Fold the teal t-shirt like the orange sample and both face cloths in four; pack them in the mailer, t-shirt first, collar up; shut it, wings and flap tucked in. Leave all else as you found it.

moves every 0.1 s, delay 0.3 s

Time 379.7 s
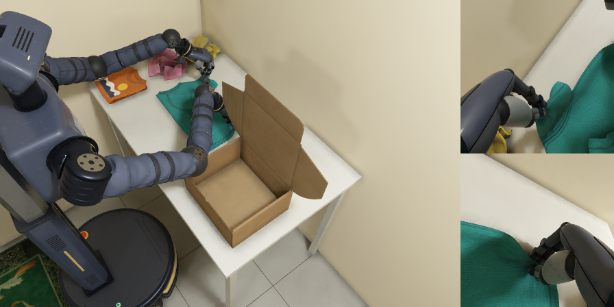C554 R501784494501600498598500520001t514536625i521553626m504550626r487547622l472549609e470730408 L473767547508600503402509480000t515459625i523448626m508449626r487453621l473451609e370737520

Rt503526490i498486494m501491496
hold
hold
R499499498 L491497494501499498500e485503503
R499495498500500499500e505496497 L482494487501497496500
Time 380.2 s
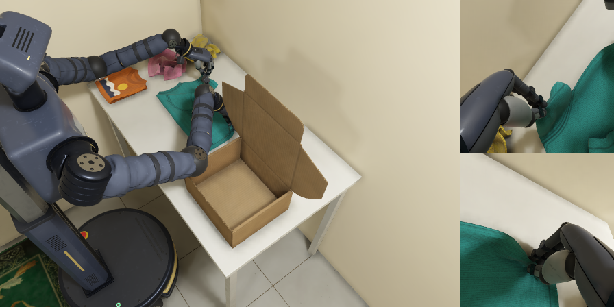C554 R501784494501600498598500520000t515536625i521552626m504549626r487547622l472549609e470730408 L473767547508600503402509480000t515459625i523448626m508449626r487453621l473451609e370737520

R498492498500499498500 L477494484501497495500
R496492498500499498500 L477494484501497495500
R496493497501499497500 L477497484501497496500
R496495496501499496500 L478500484501497496500
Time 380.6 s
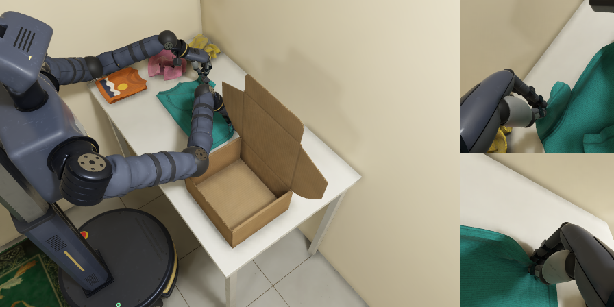C554 R501784493501600498598499520000t514536625i518552626m503549626r487547622l472549609e471729408 L469766544511599504403512479000t515459625i523448626m508449626r487453621l473451609e364738521

R495496496501499495500 L479502485501497496500
R493496496501499495500 L479503485501497496500
R493497496501498495500 L479505485500497496500
R494498495501498495500 L480507486500497496500
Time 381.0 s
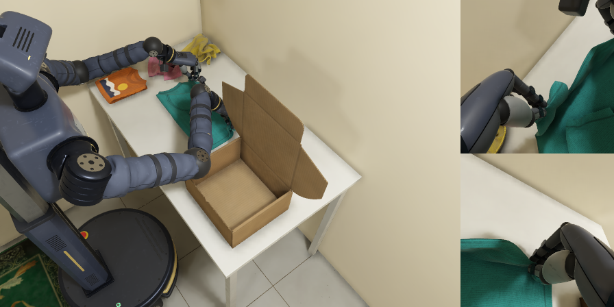C554 R499781492506600499597494522000t514536625i518552626m503549626r487547622l472549609e473729406 L459764537518598506405519474000t515459625i523448626m508449626r487453621l473451609e351742519

R494499495501499495500 L482509487501497497500
R494500496500499495500 L484511488501498497500
R494501496500499495500 L486513490501498497500
R495502496501499495500 L488514491500498498500
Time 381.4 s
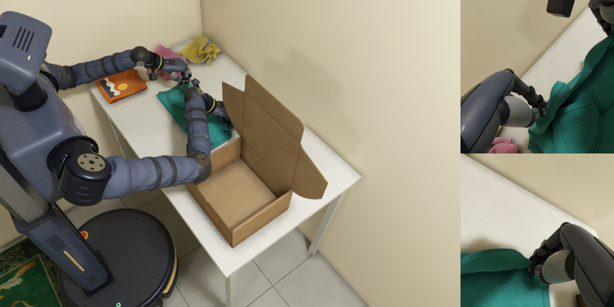C554 R497779491514599501596487524000t514536625i518552626m503549626r487547622l472549609e473731403 L451766531524597508408525470000t515459625i523448626m508449626r487453621l473451609e339746516

R496503497501499496500 L490515492500498498500
R497504498500499497500 L492516494
R498505498 L495517496
R498505499500499499500 L497516498
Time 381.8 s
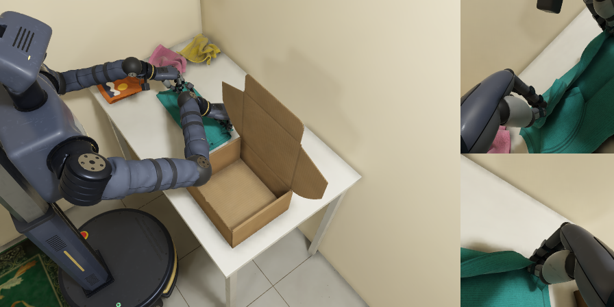C554 R495779489520598502595480525000t514536625i518552626m503549627r487547622l472549609e473732401 L445771527527596510410529468000t515459625i523448626m508449626r487453621l473451609e331749511

L498510499
R500501500
L500500500
hold
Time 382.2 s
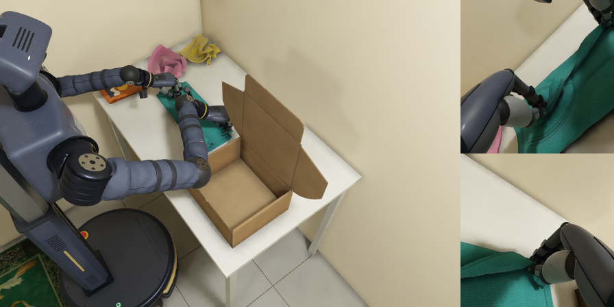C554 R494781488524597503593476527000t514536625i518552626m503549627r487547622l472549609e473733400 L442779525528595511411530467000t515459625i523448626m508449626r487453621l473451609e327751507

hold
L500500500500500499500
hold
hold
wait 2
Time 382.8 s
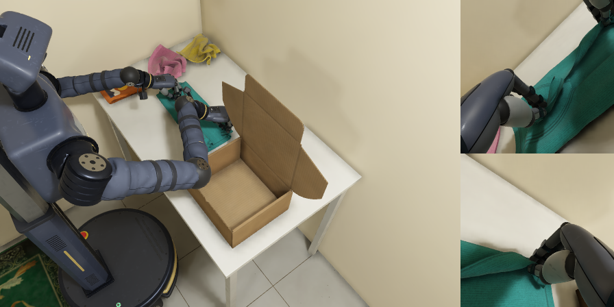C554 R494782488524597503593476527000t514536625i518552626m503549627r487547622l472549609e473733400 L442779525529595511411531467000t515459625i523448626m508449626r487453621l473451609e327751506

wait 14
R499500499t503523491i501487495m501493496r500501500l500501500 L499500499t505461477i496524488m497512494r500499501l499499500
R497499497t502511495i502497498m501503498r499509501l497509501 L498499498t503478489i498510495m497503497r499491501l498492501
R496499497t501494499i503512500m501516500r499516501l498517501 L498498498t500505498i499489500m496487500r499483501l498483501
R496499497t501485499i502518500m501519500r500525501l500523500 L498498499t500519500i499482500m497480500r500482500l501481500
R497500498t501482500i501519499m500515499r501518500l502516500 L498499499t500522500i498481500m498481500l501486499
R497500498t500488500i500511499m500510499r501508498 L498499498i499487499r501490499l501493499
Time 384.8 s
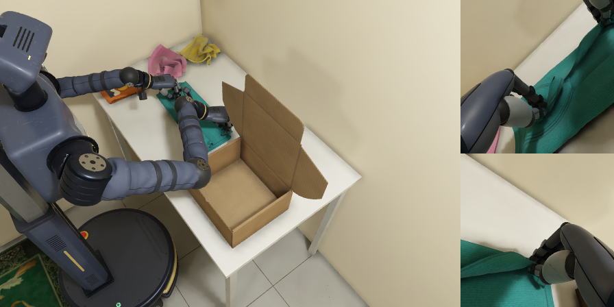C554 R493782488524597503593476527000t514537625i519553626m503550626r487549622l472551609e473734400 L441779524529595511411531467000t515459625i523447626m508449625r487451622l472449610e326751506

R496499497t500496500r501502498l501504499 L498499498t500506500i500496499m499496500r501493500l500494499
R496499497 L497498498
R497500497r500501500 Li500501500m500501500r500498500
R497500497 L498499499t500499500
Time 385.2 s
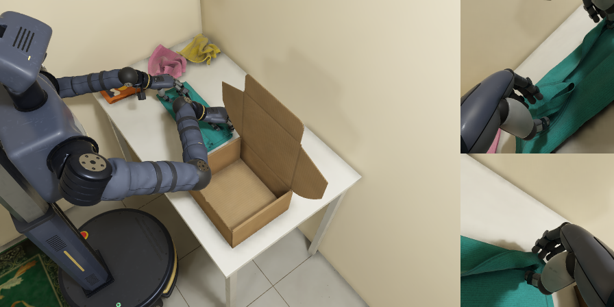C554 R492781487524597503593476527031t515523624i521570625m504568625r487572623l472572610e473734399 L441779524529595511411531467032t515476624i521430626m504429625r487434622l472431610e325751506

R497500497 L498499499
R496499497 L497497498
R493496494500498501500 L498492498500500502500
R489494492500496502500e507497490 L499486498499501503500
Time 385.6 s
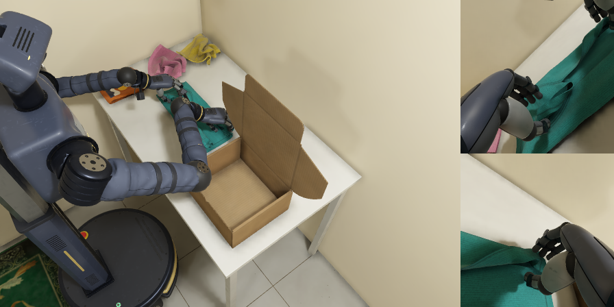C554 R490781485524597503593476527036t515521624i521572625m504572625r488572621l472575609e473735398 L440778523529595511411531467036t515479624i521428625m504428625r488428622l472426609e324750506

R487493491499494503500 L500484498499502504500
R487491491499493502500 L500485499499503505500
R486490493499492502500 L501487501499505504500
R486489494499492503500 L503489502499506503500
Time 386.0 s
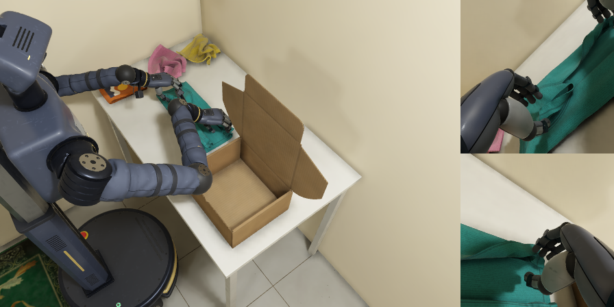C554 R487780483523597504593477530036t515521624i521572625m504572625r488572621l472575609e474735395 L439775522527596510410529467035t515478624i521428625m504428625r488428622l472426609e324749508

R485488496499491503500 L505491504499506503500
R484487496499491503500 L507491507499507503500
R483485498499490503500 L510491510499508504500
R483484500499490503500 L512492512500508504500
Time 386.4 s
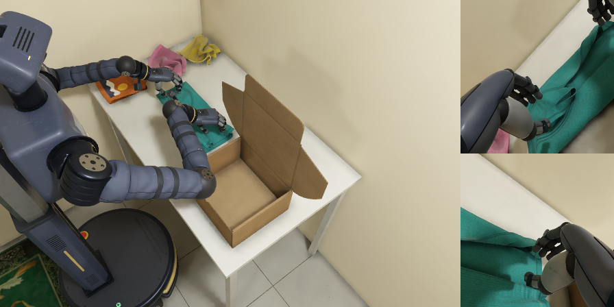C554 R481776480519598505589481540036t515521624i521572625m504572625r488572621l472575609e477733391 L439769522522597507407523473035t515478624i521428625m504428625r488428622l472426609e327745514

R483484502498489503500 L513492514500508503500
R482484503498489503500e505491502 L514492515499509503500
R481486505499489504500e505491503 L515493516499509504500
R482488506499488504500 L514495516500509504500
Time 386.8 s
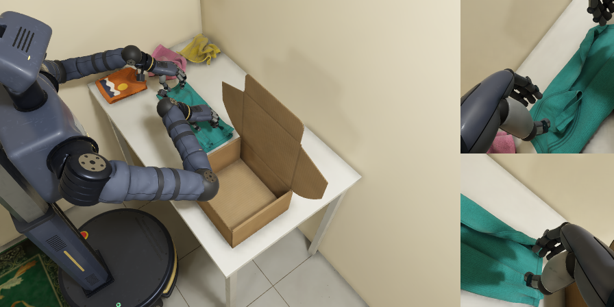C554 R473769479514599506583485553036t515521624i521572625m504572625r488572621l472575609e479732389 L443766526517598504403517483035t515478624i521428625m504428625r488428622l472426609e333740520

R483491507499488504500 L512496515500509504500
R484494508499488503500 L509496513499509504500
R484496509499488502500 L506497511500510503500
R484498510499487501500 L502499509500510502500
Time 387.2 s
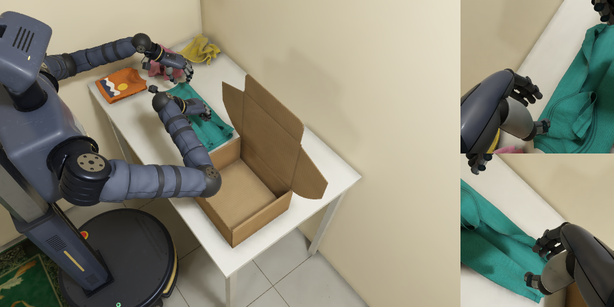C554 R466764481509599506575490565036t515521624i521572625m504572625r488572621l472575609e481728390 L448763532512599502401512495035t515478624i521428625m504428625r488428622l472426609e343736524

R484499512499487501500 L500500508500510501500
R483499514499487501500 L499500507501510501500
R483498515499487501500 L499500507501511501500
R483498516499487500500 L499500507500511501500
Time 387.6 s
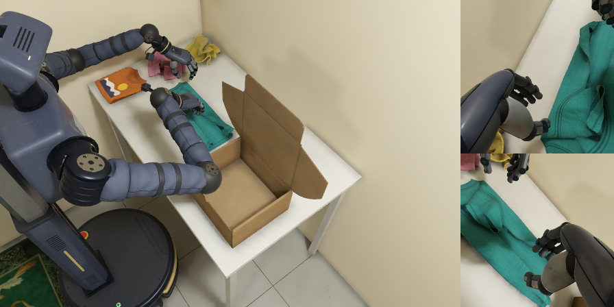C554 R459761484504600505562494578036t515521624i521572625m504572625r488572621l472575609e481727392 L451762537507600500401507510035t515478624i521428625m504428625r488428622l472426609e349733527

R483499518499487500500e497492516 L499500507500510501500
R483500519499487501500 L499500507501510501500
R483499519499487501500 L499501507501511501500
R483499520499487501500 L499501507500511501500
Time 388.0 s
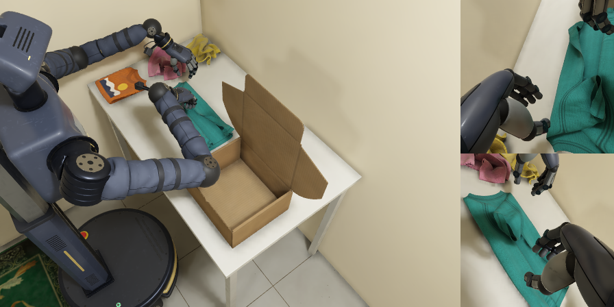C554 R450761491503600503543496590036t515521624i521572625m504572625r488572621l472575609e479725398 L451762541505600499404505527035t515478624i521428625m504428625r488428622l472426609e353731528

R484499520499488501500 L498502507500510501500
R485499521499488500500 L498502507501509501500
R485499521499488500500 L498502506501509501500
R485500521499489501500 L499501506500510500500
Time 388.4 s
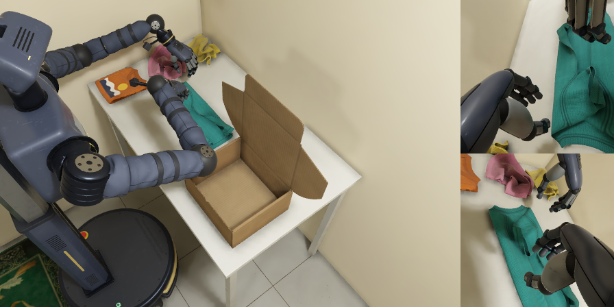C554 R443761500501600502524498597036t515521624i521572625m504572625r488572621l472575609e477723405 L451762544504600499410504542035t515478624i521428625m504428625r488428622l472426609e357729529

R486501521500490501500e489493518 L498502506500509501500
R487502522500491500500e491487518 L498502505501509501500
R487504522500492500500e491484519 L498503505501508501500
R487505521501493500500e490484520 L498503505500508501500
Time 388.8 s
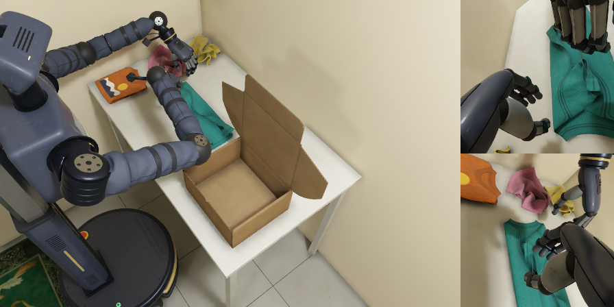C554 R436761509500600499506501600036t515521624i521572625m504572625r488572621l472575609e472720414 L450763547503600499417503555035t515478624i521428625m504428625r488428622l472426609e361727529

R487506521501494500500e488486519 L498503505500508501500
R488507521500494500500e484492518 L499503504500507500500
R489507520500494500500 L498503504500506500500
R490507519501495500500 L498503504501506501500
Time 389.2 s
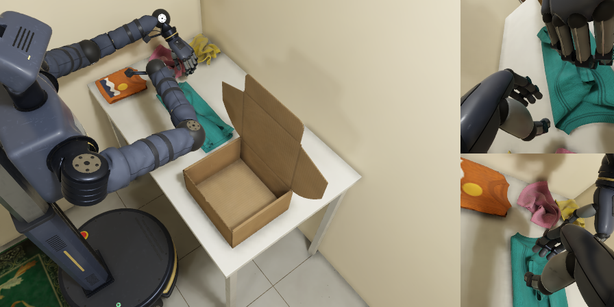C554 R430762518500600499494501600036t515521624i521572625m504572625r488572621l472575609e468714422 L449765549501600500424501565035t515478624i521428625m504428625r488428622l472426609e365725529

R490506517501496500500 L498503503501506501500
R492505514500496500500 L499503502500505500500
R495503509 L499501502500503500500
hold
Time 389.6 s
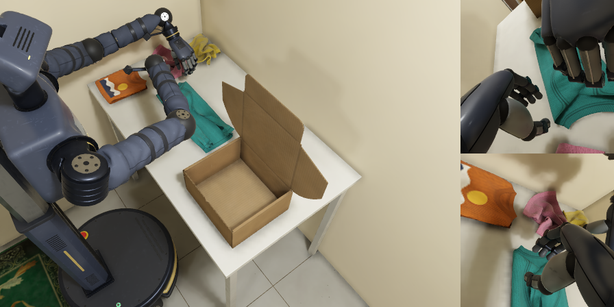C554 R426765526500600499486501599036t515521624i521572625m504572625r488572621l472575609e460712430 L448766551501600500430501572035t515478624i521428625m504428625r488428622l472426609e369723529

R500500500501500500500 L500500499
hold
hold
hold
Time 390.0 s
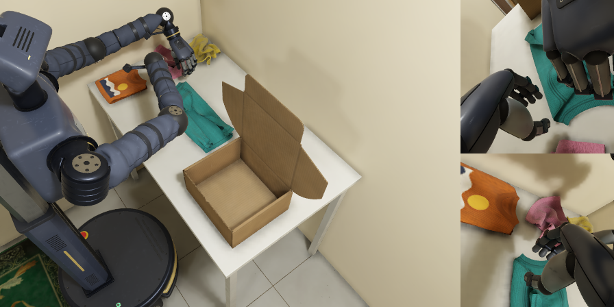C554 R423767532500600499482501598036t515521624i521572625m504572625r488572621l472575609e455713433 L447767552500600500435500576035t515478624i521428625m504428625r488428622l472426609e370723529

hold
hold
R501500499
hold
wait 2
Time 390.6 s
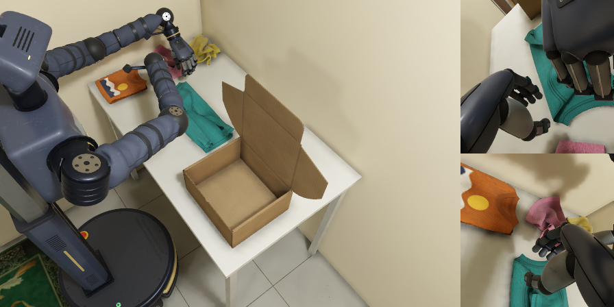C554 R423767532500600500481500598036t515521624i521572625m504572625r488572621l472575609e455713433 L447767552500600500435500576035t515478624i521428625m504428625r488428622l472426609e370723529

R504497493500502500500t500491500i500509500m500510500r500510500l500509500
R508494485500504500500t500482500i500517500m500518500r500518500l500517500
R511493480500506500500t500479500i500520500m500520500r500520500l500519498
R511492479500507500500i500514500r500514500
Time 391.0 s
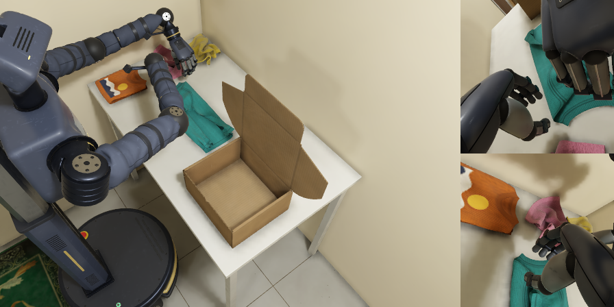C554 R423767531500600500482500598036t515521624i521573625m504572625r488572621l472575609e455713433 L447767552500600500435500576035t515478624i521428625m504428625r488428622l472426609e370723529

R512492478499507500500t500493500e521495484
R513492478499507500500m500502500
R514493477500508500500
R513494476500509500500
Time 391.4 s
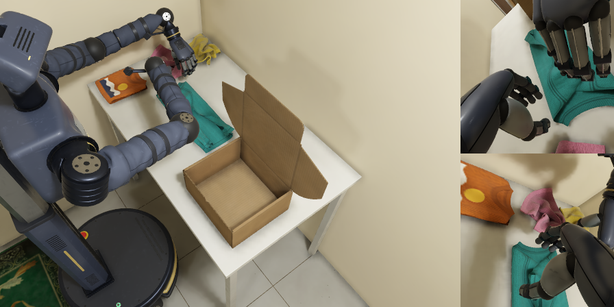C554 R428764523500600500491500600078t515500624i521593625m504593625r487594622l472595607e464713427 L448767552500600500435500576035t515478624i521428625m504428625r488428622l472426609e370723529

R513496477499510500500
R514498478499510500500
R515500478499511501500
R515500478499512501500e511501484
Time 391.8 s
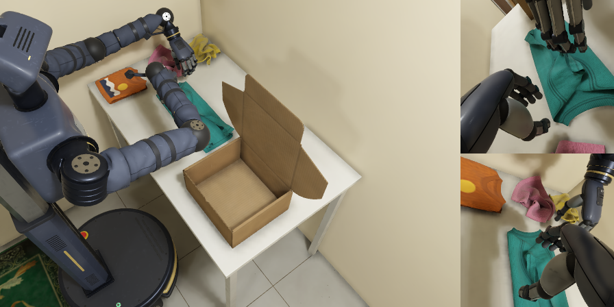C554 R434761513500600500504500600080t515499624i521594625m504594625r487595622l472595607e472712419 L448767552500600500435500576035t515478624i521428625m504428625r488428622l472426609e370723529

R516500479498513500500e510498486
R517500479498513500500 L500500500
R518501480498513501500
R519501481498514501500
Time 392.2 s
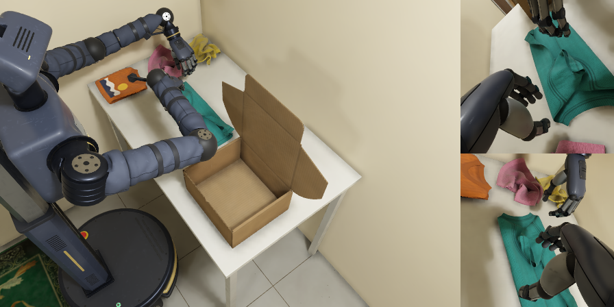C554 R440761503499600499521501598080t515499624i521594625m504594625r487595622l472595607e478713411 L448767552500600500435500576035t515478624i521428625m504428625r488428622l472426609e370723529

R520501482498514500500
R520501483499514500500
R520501485499514500500
R519501486498514501500e505498491
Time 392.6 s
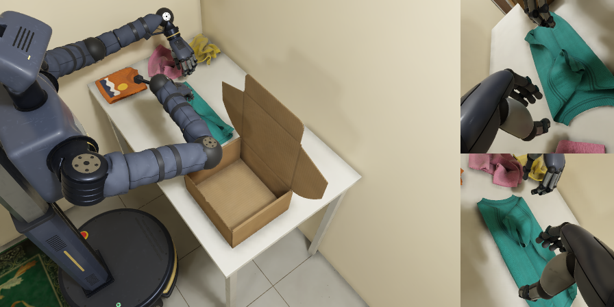C554 R449761495498600497541504591080t515499624i521594625m504594625r487595622l472595607e481714405 L447767552500600500435500576035t515478624i521428625m504428625r488428622l472426609e370723529

R519501489498514501500
R519501492498514500500
R519502495498514501500
R520502497498514502500
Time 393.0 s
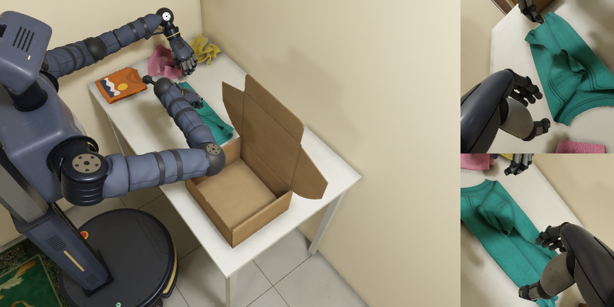C554 R456761489496600496557505582080t515499624i521594625m504594625r487595622l472595607e484714399 L448767552500600500435500576035t515478624i521428625m504428625r488428622l472426609e370723529

R522502500498514503500
R524502503498513503500
R527503505498513502500
R528503506498513502500
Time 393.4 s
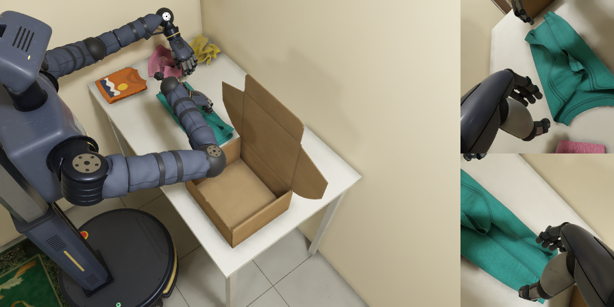C554 R465762486493600494573509567080t515499624i521594625m504594625r487595622l472595607e484715398 L447767552500600500435500576035t515478624i521428625m504428625r488428622l472426609e370723529

R528503506499513503500
R527504506499512503500e498496508
R524506506499511502500
R522506506499511502500
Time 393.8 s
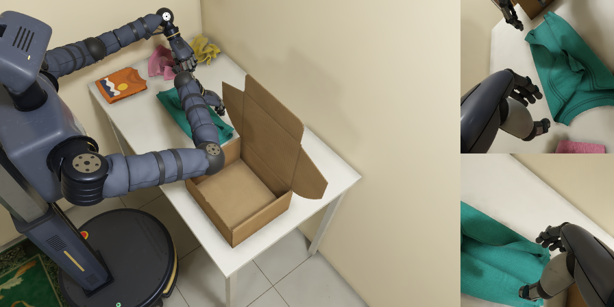C554 R477764488487599493586515549080t515499624i521594625m504594625r487595622l472595607e483715400 L447767552500600500435500576035t515478624i521428625m504428625r488428622l472426609e370723529

R518507505498511502500
R515508504499509502500
R513514503500505501500
R511521502500502500500
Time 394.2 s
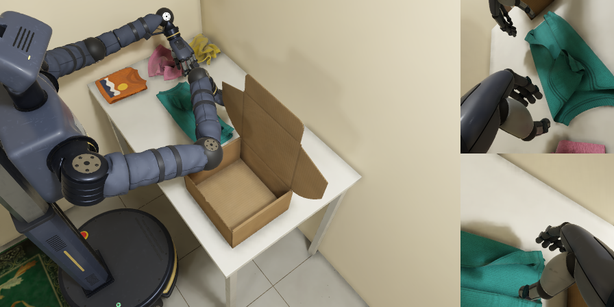C554 R487766491482598494592519533080t515499624i521594625m504594625r487595622l472595607e482714404 L448767552500600500435500576035t515478624i521428625m504428625r488428622l472426609e370723529

R507524500
R503523500
R500522500
R499518500
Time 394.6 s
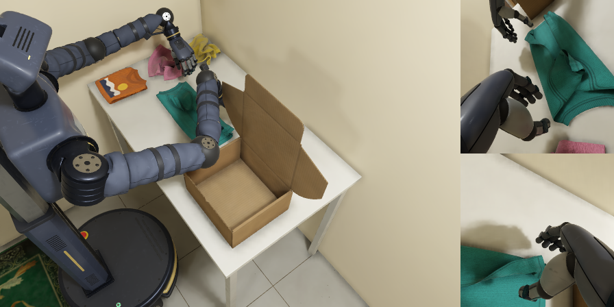C554 R492772492480598494594521526080t515499624i521594625m504594625r487595622l472595607e479716407 L447767552500600500435500576035t515478624i521428625m504428625r488428622l472426609e370723529

R496511497
R493503495e503500495
R491499493
R490499492
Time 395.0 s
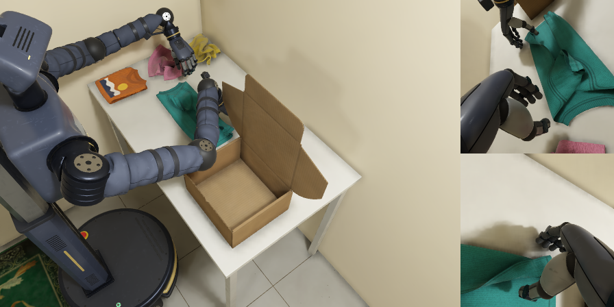C554 R493782492480598494594521527080t515499624i521594625m504594625r487595622l472595607e477720407 L447767552500600500435500576035t515478624i521428625m504428625r488428622l472426609e370723529

R490499492
R491498492
R492495493
R495494495
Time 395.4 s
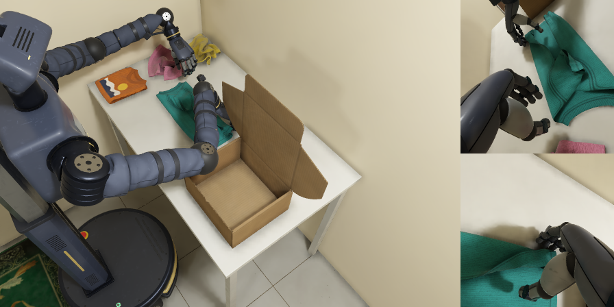C554 R489782489480598494594521527080t515499624i521594625m504594625r487595622l472595607e478721405 L447767552500600500435500576035t515478624i521428625m504428625r488428622l472426609e370723529

R498495497
hold
hold
hold
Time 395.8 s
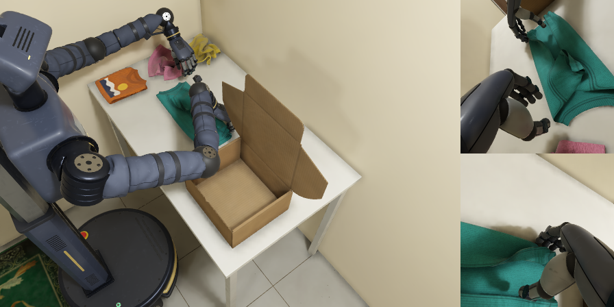C554 R486780487480598494594521527080t515499624i521594625m504594625r487595622l472595607e480721402 L447767552500600500435500576035t515478624i521428625m504428625r488428622l472426609e370723529

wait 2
R496498496
R493497492
R491497490
R490498488
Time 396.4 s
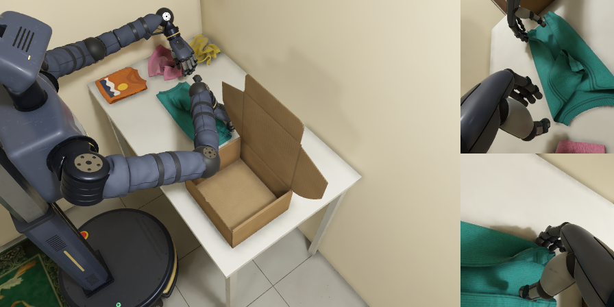C554 R486780486480598494594521527080t515499624i521594625m504594625r487595622l472595607e480721402 L448767552500600500435500576035t515478624i521428625m504428625r488428622l472426609e370723529

R488501487
R487502486
R485502486e503502490
R483502486e503502491
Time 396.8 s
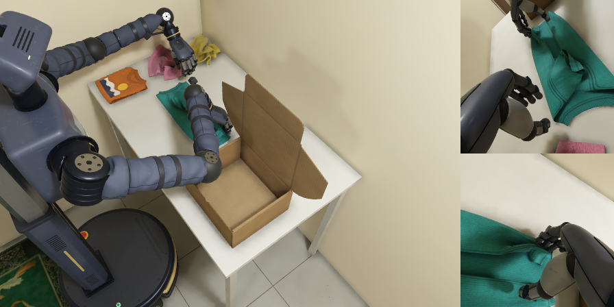C554 R482779482480598495594521527080t515499624i521594625m504594625r487595622l472595607e481722398 L447767552500600500435500576035t515478624i521428625m504428625r488428622l472426609e370723529

R483499487e502502492
R482496489
R485491493500498500500
R488487497500496499500
